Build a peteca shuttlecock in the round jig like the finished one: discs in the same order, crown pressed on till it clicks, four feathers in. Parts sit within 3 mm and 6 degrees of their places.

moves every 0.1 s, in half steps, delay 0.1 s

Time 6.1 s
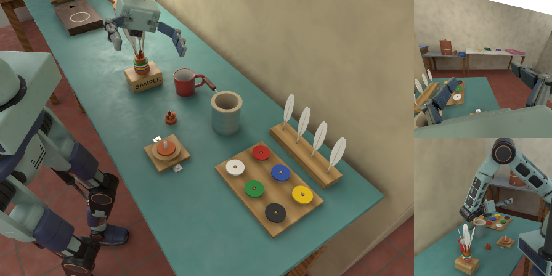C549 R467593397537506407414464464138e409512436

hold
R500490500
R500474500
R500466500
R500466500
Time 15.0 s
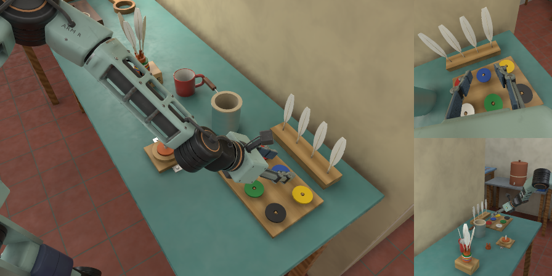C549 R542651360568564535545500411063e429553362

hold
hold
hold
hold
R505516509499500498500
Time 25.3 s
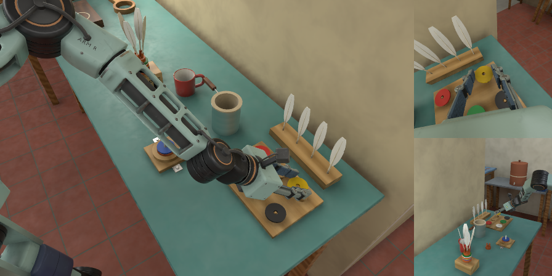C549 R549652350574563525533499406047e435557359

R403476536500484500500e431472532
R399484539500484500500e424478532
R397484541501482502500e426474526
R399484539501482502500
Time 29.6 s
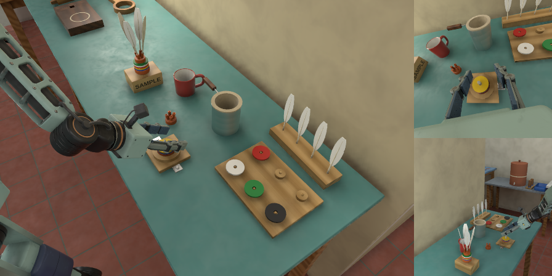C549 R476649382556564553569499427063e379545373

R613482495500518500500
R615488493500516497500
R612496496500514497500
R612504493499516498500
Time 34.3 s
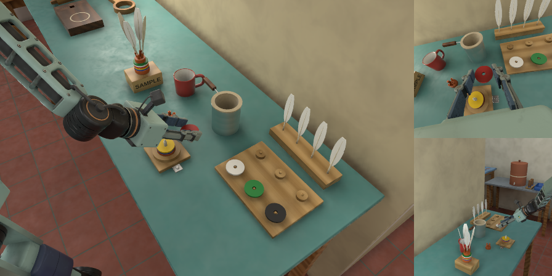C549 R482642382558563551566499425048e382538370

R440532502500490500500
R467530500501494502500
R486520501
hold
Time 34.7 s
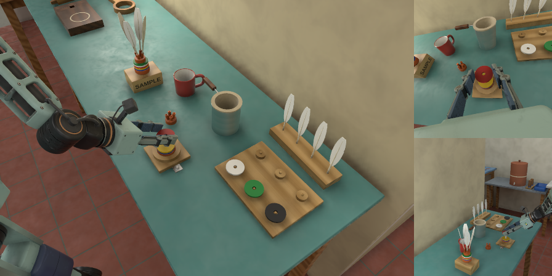C549 R468648382554563556572499431048e373543372

hold
hold
R502508499
R502516499
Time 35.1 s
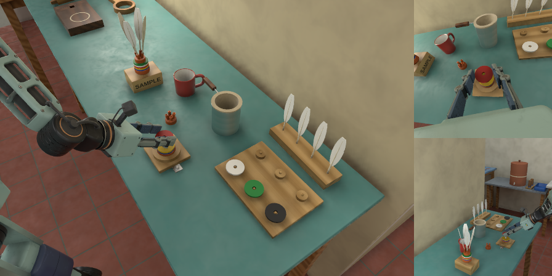C549 R468649382554563556573499431048e374544372

R500520500
R500520500
R499522498
R499524498
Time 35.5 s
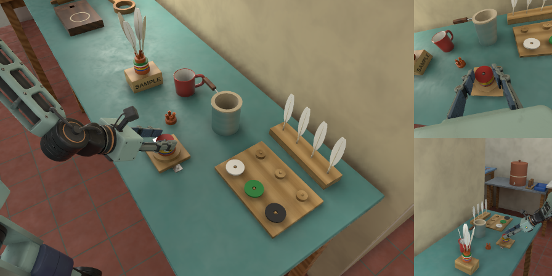C549 R468653382554563556573499431048e374548373

R500516500
hold
hold
R500500500
R500500500500500500511
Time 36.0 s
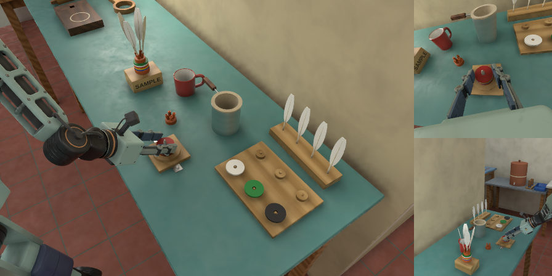C549 R468656382554563556573499431048e375551374

hold
hold
hold
hold
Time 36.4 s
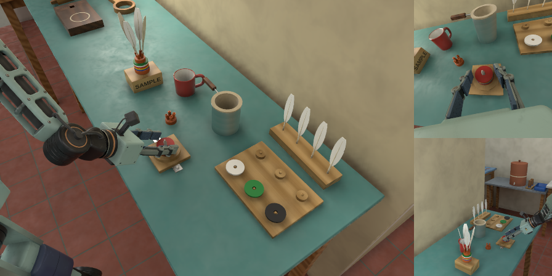C549 R468656382554563556573499431059e375551374

hold
R508482497500502500503
R522462493500506500500
R550456483497512500500
R577460472499518498500
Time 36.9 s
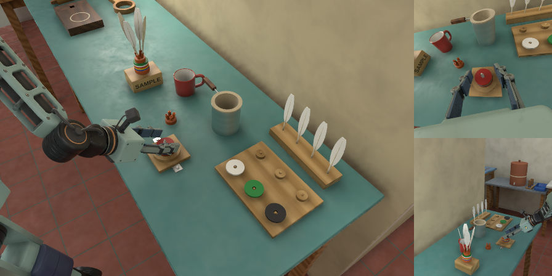C549 R470652381555563555571499430063e375547373

R594472467500522500500
R602484465500522500500
R602500465500520500500
R603512462499520498500
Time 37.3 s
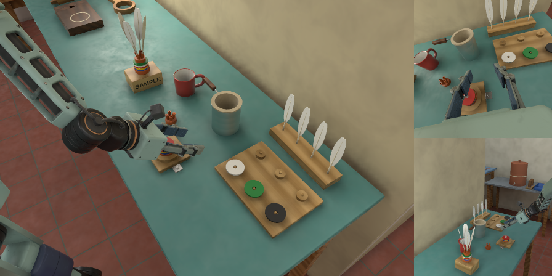C549 R488646375562564546560499420063e387542372

R595526466499522498500
R583536473499522498500
R558540487500514500500
R534534498500506500500
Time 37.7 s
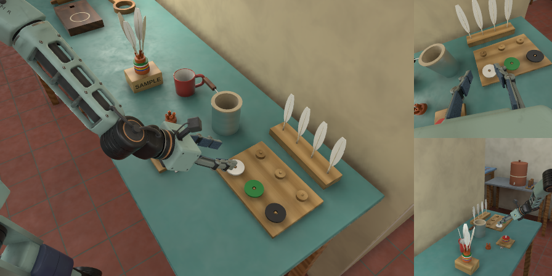C549 R509651367569564535547498412063e402548372

R514520502
hold
hold
hold
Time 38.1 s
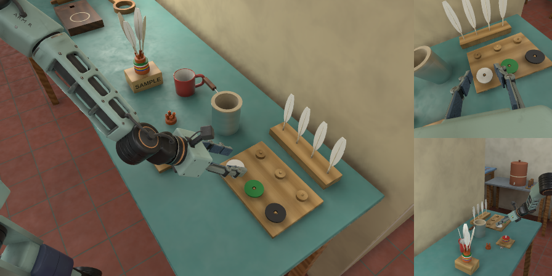C549 R514655367570564533545498411063e406553372

hold
R504512502
R508522504502500499500
R507524505
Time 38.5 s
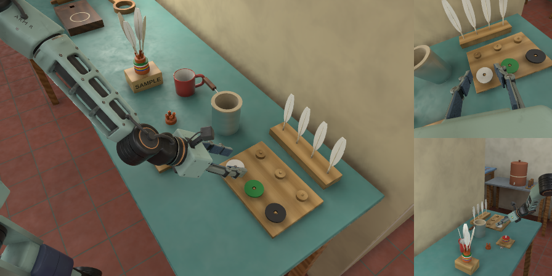C549 R514657367570563533545498411063e406554372

R502520503
R501510502
R500504500
hold
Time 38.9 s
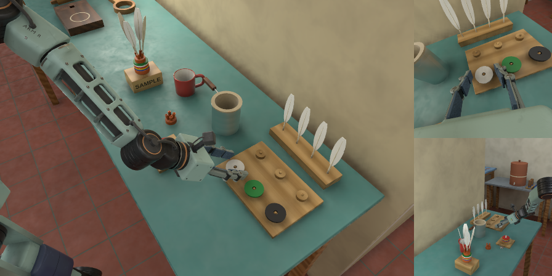C549 R515660367570563534545498411063e407558373

R497500500500500500481
R500500500
hold
hold
hold
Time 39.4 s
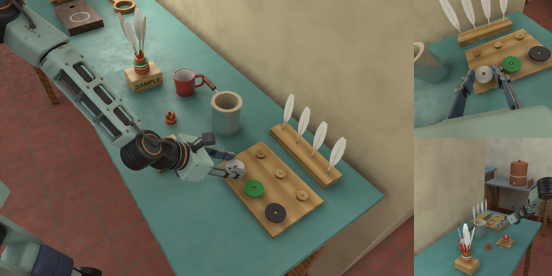C549 R515660367570563534545498411048e407558373

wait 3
R491482502500498500500
R479464506500494500500
R450456517500486500500
R422458524500480500500
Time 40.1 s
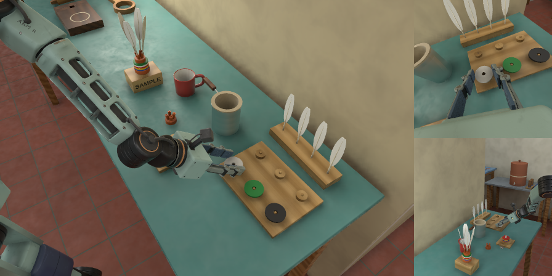C549 R513656368569563535547498412048e405555372

R404466530501478502500
R395476532501480502500
R394484530500482500500
R395486532500482500500
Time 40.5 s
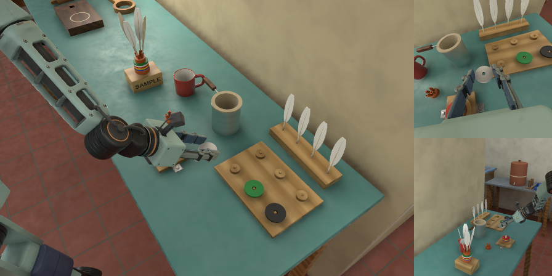C549 R494649374563563545559499419048e392546373

R398488532501480502500
R407492528501480502500
R435504518501484502500
R466516509500490500500
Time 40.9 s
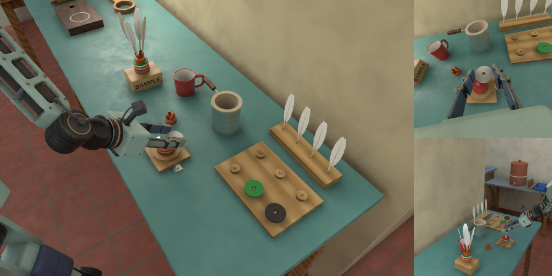C549 R472646381556563554570499428048e376542371

R488514504498494501500
R497506502
hold
hold
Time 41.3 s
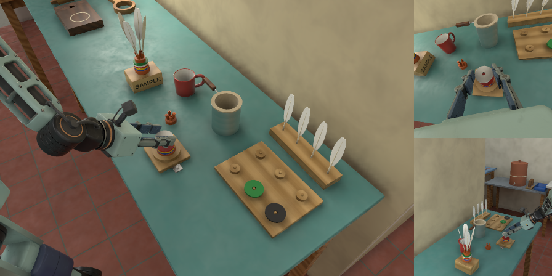C549 R467649382553564556573499432048e374543372

hold
R500506500
R500512500
R500516500
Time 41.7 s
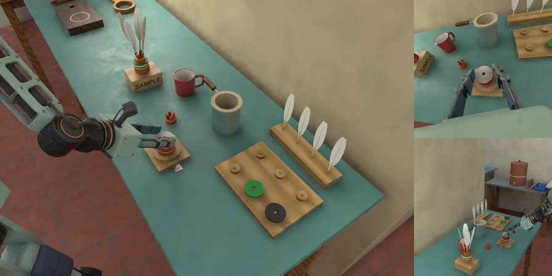C549 R467649382553564556573499432048e374544372

R502516499
R502518499
R500520500
hold
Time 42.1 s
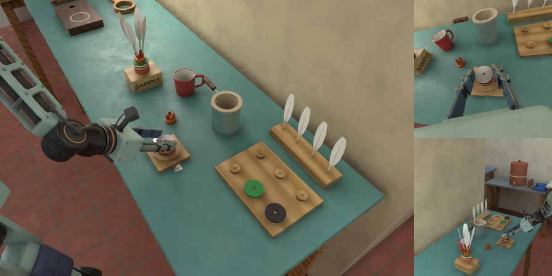C549 R468653382553564556573499432048e375548373

hold
R500500500
hold
R500500500500500500511
hold
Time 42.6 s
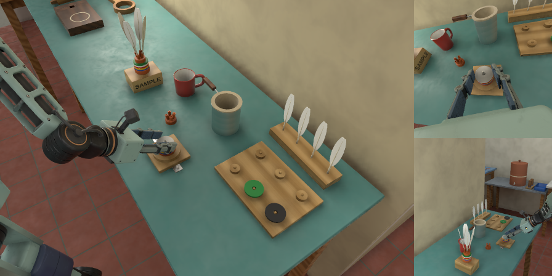C549 R468654382553564556573499432048e375549374

hold
hold
hold
hold
R509482495502504499504
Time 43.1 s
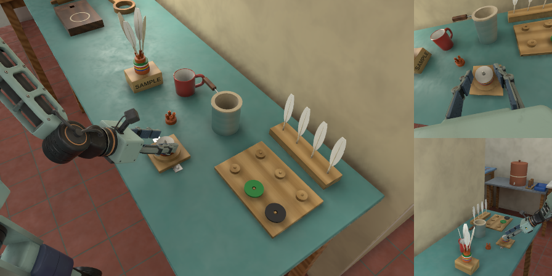C549 R468654382553564556573499432059e375549374

R523462487502508499500
R552458472500516500500
R580464457500522500500
R596476447500526500500
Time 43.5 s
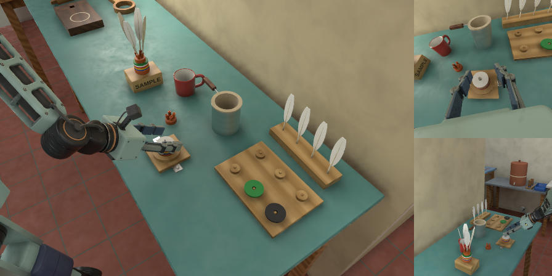C549 R473648379557563553569499427063e378544372

R599486445500526500500
R601496443500526500500
R602504442499524498500
R598512443499524498500
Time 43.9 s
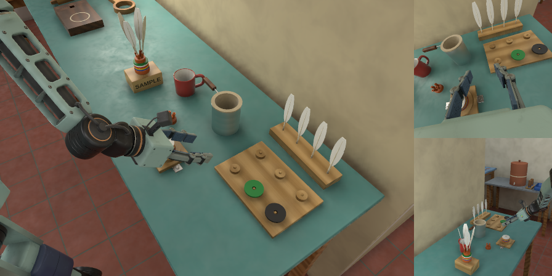C549 R494645367566563541554500416063e392542371

R598518443500526500500
R593526447500528500500
R585536453500528497500
R563538473500518497500
